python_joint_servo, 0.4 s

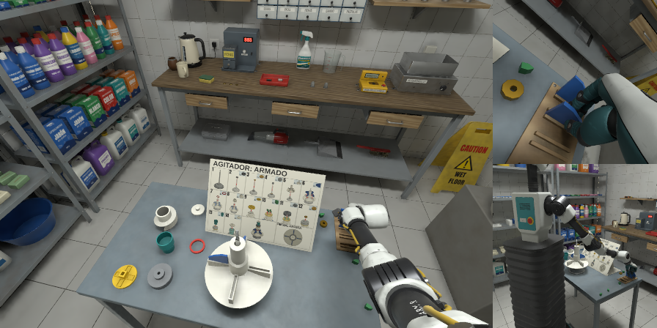R joints 22 30 38 20 -30 11, 453 -582 40, -3 -5 -100, 87 -49 0, 0, tips 15 39 124, 24 53 126, 7 53 125, -10 40 61, -21 40 55. Torso joints 455. Base. Head -18 42. Camera 71 -32 844, 71 -23 -67, -31 -95 0
arm.servo_j([0.386, 0.520, 0.664, 0.344, -0.518, 0.184])
arm.gripper.move(0.000)
arm.move_thumb(0.015, 0.039, 0.124)
arm.move_index(0.024, 0.053, 0.126)
arm.move_middle(0.007, 0.053, 0.125)
arm.move_ring(-0.010, 0.040, 0.061)
arm.move_little(-0.021, 0.040, 0.055)
torso.move(0.455)
base.move(0.000, 0.000, 0.000)
head.move(-0.313, 0.734)

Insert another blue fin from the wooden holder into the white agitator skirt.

arm.servo_j([0.352, 0.533, 0.739, 0.338, -0.562, 0.216])
arm.move_thumb(0.022, 0.079, 0.099)
arm.move_index(0.018, 0.030, 0.114)
arm.move_middle(0.004, 0.034, 0.114)
arm.move_ring(-0.010, 0.041, 0.058)
arm.move_little(-0.021, 0.040, 0.053)
